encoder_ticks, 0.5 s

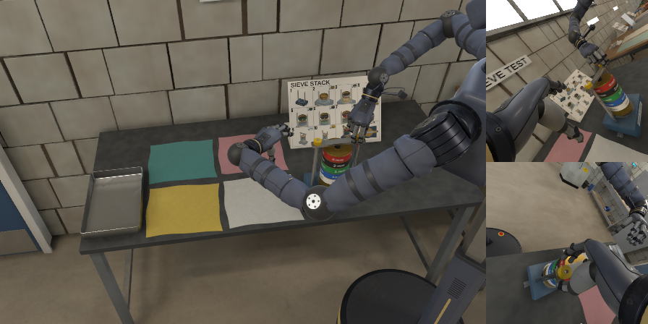R joints 83 42 -113 110 101 -35 -43, 399 -69 286, 0 -1 -100, -13 99 -1, 44, tips 15 16 125, 27 74 125, 6 77 125, -10 40 66, -21 39 59. L joints 38 36 -29 63 117 -84 -89, 550 208 329, 2 -58 -82, -3 82 -58, 96, tips 15 12 123, 21 -106 124, 4 -106 125, -13 -107 122, -28 -104 102. Torso joints 911. Base. Camera -141 1088 1324, 51 -51 -69, -73 -69 -3
2992,2527,760,3296,3197,1649,1558,44,15,16,125,27,74,125,6,77,125,-10,40,66,-21,39,59,2479,2462,1716,2761,3382,1097,1034,96,15,12,123,21,-106,124,4,-106,125,-13,-107,122,-28,-104,102,911,0,0,2048

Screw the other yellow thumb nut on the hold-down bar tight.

2930,2432,868,3133,3377,1332,1065,46,15,16,125,24,77,125,6,78,125,-10,40,66,-21,39,59,2482,2458,1713,2758,3379,1098,1035,96,15,12,123,21,-106,124,4,-106,125,-13,-107,122,-28,-104,102,911,1,0,2047
